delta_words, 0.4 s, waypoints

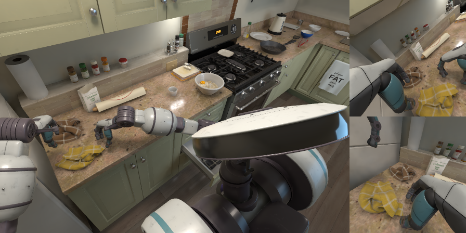R -354 818 617, -24 93 -26, -73 0 68, 57, tips 21 19 153, 30 97 155, 6 97 154. L -509 668 511, -3 100 9, 37 10 -92, 49, tips 21 -23 153, 30 -92 154, 6 -93 154. Base. Camera 1796, 3 71 71, 100 -4 0

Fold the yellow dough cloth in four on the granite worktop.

R left 12 down 37 near 9 tipnear 2 cw 2 tipleft 2t500500500i500500500m500500500 L right 0 open 1t500500500i500500500m500500500 B500500500
